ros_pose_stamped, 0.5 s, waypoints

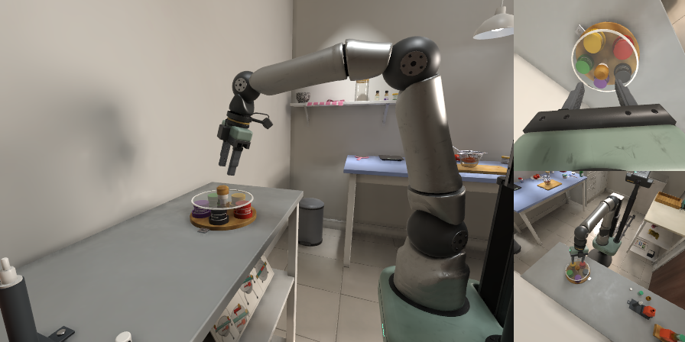R 565 42 153, 29 1 -96, -74 63 -22, 58. Base. Camera 228 657 288, 36 -91 -21, -93 -37 -1
pose: {position: {x: 0.5650, y: 0.0421, z: 0.1530}, orientation: {x: -0.426, y: 0.893, z: -0.057, w: 0.136}}
gripper: {position: 0.0578}
base: {forward: 0.0000, left: 0.0000, turn_left: 0.000}

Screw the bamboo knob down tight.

pose: {position: {x: 0.5398, y: 0.0402, z: 0.1804}, orientation: {x: -0.451, y: 0.864, z: -0.085, w: 0.205}}
base: {forward: -0.0001, left: 0.0000, turn_left: 0.000}
